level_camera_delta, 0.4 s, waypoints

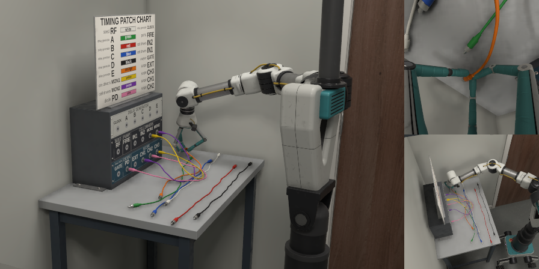R -54 656 2101, -2 98 21, -99 -5 11, 6, tips 0 -12 168, 4 5 165, -6 7 166. Base. Camera 656, 1 26 97, 100 -2 0

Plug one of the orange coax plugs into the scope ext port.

R500514501500500500494t500508496i497496497m502495499 B500500500
